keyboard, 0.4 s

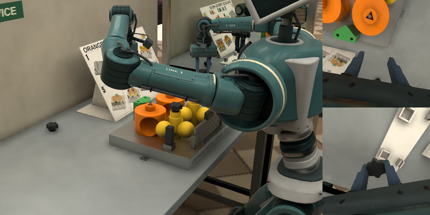R 188 558 1672, 1 100 0, -99 1 -10, 35. L -117 435 1197, 0 100 0, -48 0 -88, 54. Base. Camera 644, 0 40 92, 100 -1 0

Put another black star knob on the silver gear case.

R> a15 r22 s93 q24 x35
